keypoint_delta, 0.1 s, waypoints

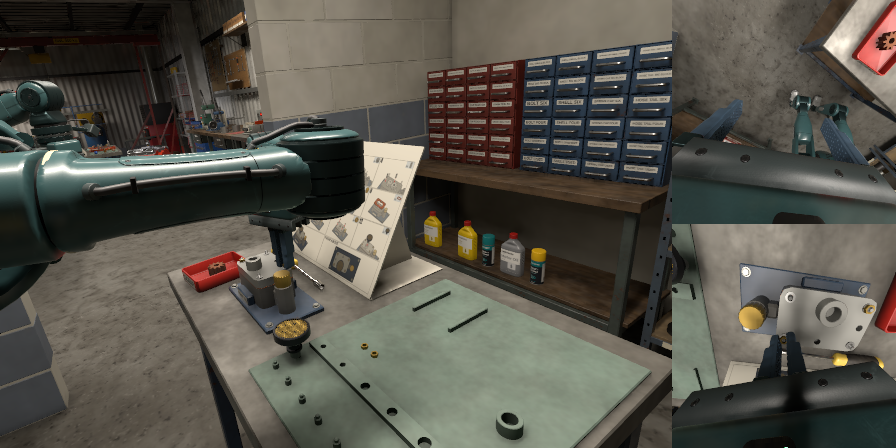R -127 295 672, 0 100 0, -80 0 60, 9. L -587 163 815, 0 100 0, 82 0 -58, 110. Base. Camera 376, -3 33 94, 99 10 0

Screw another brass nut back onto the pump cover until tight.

R501501499484500499515500501 L500500500 B500500500
